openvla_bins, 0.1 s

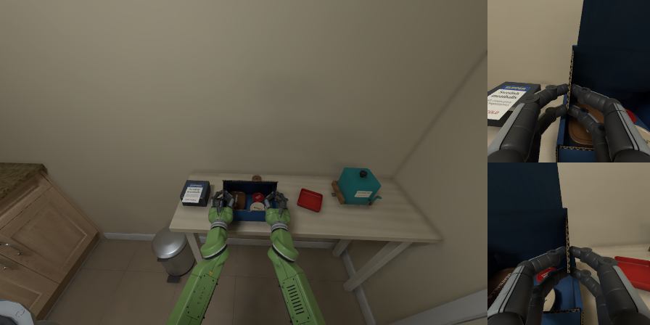R 135 150 766, 5 -54 84, 100 6 -2, 0, tips 19 -7 144, 18 6 145, -18 7 145, -18 -6 146. L -87 145 772, 1 -54 84, 100 -3 -3, 0, tips 19 7 144, 18 -6 145, -18 -8 145, -18 4 145. Base. Camera 727, 0 -77 -64

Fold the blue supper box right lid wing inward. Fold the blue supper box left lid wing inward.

128 129 128 128 128 128 0 128 128 128 128 130 128 128 130 128 128 126 128 128 128 128 128 128 128 0 128 128 128 128 128 128 128 128 128 128 128 128 128 128 128
